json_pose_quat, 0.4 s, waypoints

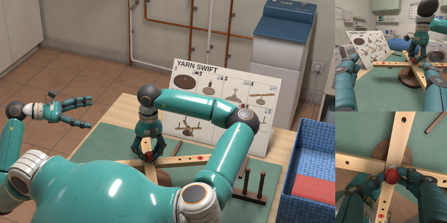R 390 28 147, -1 0 -100, 68 -73 -1, 21, tips 0 -19 145, 12 19 146, -12 19 146. L 429 267 231, 43 -90 -7, -90 -43 0, 126, tips 0 75 145, 12 -74 147, -12 -74 147. Base. Camera -822 -457 1225, 78 27 -57, 34 -94 2
{"right": {"position": [0.390, 0.028, 0.147], "rotation": [0.002, -0.931, -0.364, 0.004], "gripper": 0.021, "thumb": [0.000, -0.019, 0.145], "index": [0.012, 0.019, 0.146], "middle": [-0.012, 0.019, 0.146]}, "left": {"position": [0.429, 0.267, 0.231], "rotation": [0.364, 0.619, -0.390, 0.577], "gripper": 0.126, "thumb": [0.000, 0.075, 0.145], "index": [0.012, -0.074, 0.147], "middle": [-0.012, -0.074, 0.147]}, "base": [0.000, 0.000, 0.000]}

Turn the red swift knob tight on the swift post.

{"right": {"position": [0.392, 0.028, 0.148], "rotation": [0.003, -0.998, -0.058, 0.003], "gripper": 0.006, "thumb": [0.000, 0.013, 0.128], "index": [0.012, -0.005, 0.136], "middle": [-0.012, -0.006, 0.135]}}
